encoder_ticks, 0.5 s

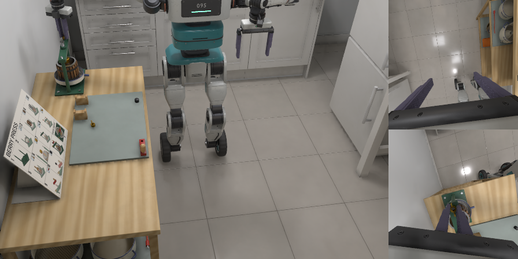R joints 50 140 -82 84 -57 75 146, 19 -714 234, 1 0 -100, 42 91 0, 19. L joints 114 34 -92 83 -71 103 -129, 492 181 334, 0 0 -100, 0 -100 0, 128. Torso joints 384. Base. Camera 2125 -373 1354, -74 13 -66, 16 99 1
2611,3645,1113,3002,1404,2903,3707,19,3348,2431,999,2996,1239,3223,586,128,384,0,0,2048

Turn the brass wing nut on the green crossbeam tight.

2575,3648,1105,3004,1438,2880,3910,55,3348,2431,999,2995,1239,3224,585,128,383,0,0,2048
